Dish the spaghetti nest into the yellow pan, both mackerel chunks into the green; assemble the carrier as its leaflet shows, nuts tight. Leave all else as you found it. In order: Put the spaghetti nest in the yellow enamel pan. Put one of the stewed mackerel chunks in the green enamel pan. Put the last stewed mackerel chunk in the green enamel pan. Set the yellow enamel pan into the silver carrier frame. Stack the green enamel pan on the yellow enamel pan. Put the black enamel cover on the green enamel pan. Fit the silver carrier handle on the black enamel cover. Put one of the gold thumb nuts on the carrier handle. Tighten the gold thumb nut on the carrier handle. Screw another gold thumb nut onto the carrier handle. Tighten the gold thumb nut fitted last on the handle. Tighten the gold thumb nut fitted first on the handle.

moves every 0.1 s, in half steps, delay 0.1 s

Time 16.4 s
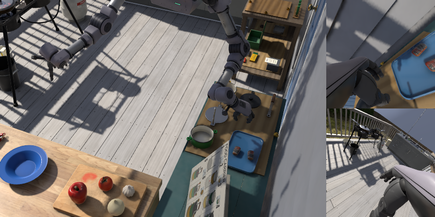C545 R353808627491599491500509600096t515488623i526605624m505606625r484606622l460602603e420752658 L604844568510597523403504525044t515483625i523423625m505423625r489460566l473462560e599782640

L463512398506522502500
L470526398506522502500
L478538403506522502500
L485540415504518501500
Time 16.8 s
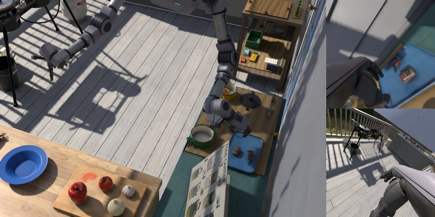C545 R353808627491599491500509600096t515488623i526605624m505606625r484606622l460602603e420752658 L598847549512596526407502537044t515483625i523423625m505423625r489460566l473462560e586783627

L490538428503514499500
L494534455502510501500
L498532477
L502522494
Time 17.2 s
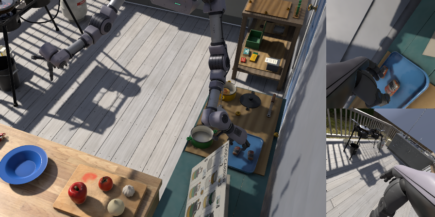C545 R353808627491599491500509600096t515488623i526605624m505606625r484606622l460602603e420752658 L596855536514595528411499546044t515483625i523423625m505423625r489460566l473462560e571779611

L501510498498500499500
hold
hold
hold
hold
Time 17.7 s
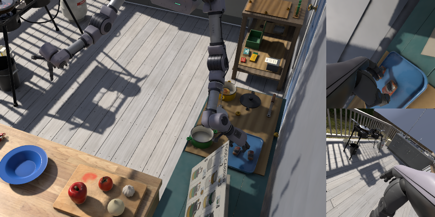C545 R353808627491599491500509600096t515488623i526605624m505606625r484606622l460602603e420752658 L596857536514595527411500546044t515483625i523423625m505423625r489460566l473462560e570779610

hold
L501518503
L501536503500502500500
L499542502
L500534500
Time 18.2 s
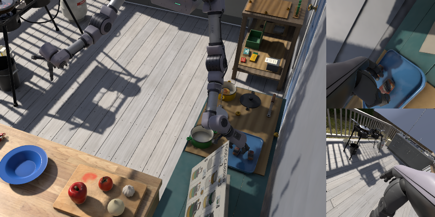C545 R353808627491599491500509600096t515488623i526605624m505606625r484606622l460602603e420752658 L596862536515595528412500547044t515483625i523423625m505423625r489460566l473462560e567777607

L501520498
hold
hold
Lt500497500i500501501m500502500
